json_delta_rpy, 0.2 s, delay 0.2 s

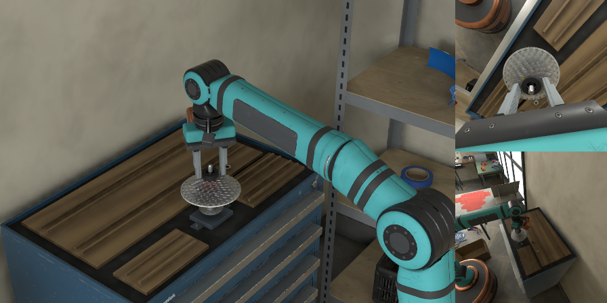R 644 -343 132, 0 0 -100, 88 48 -1, 46. Camera 216 1048 1073, 23 -82 -52, -96 -26 -1

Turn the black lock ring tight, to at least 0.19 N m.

{"arm": {"position": {"x": -0.5, "y": 0.1, "z": 0.5}, "rotation": {"roll": 0.1, "pitch": 0.0, "yaw": 23.0}}}
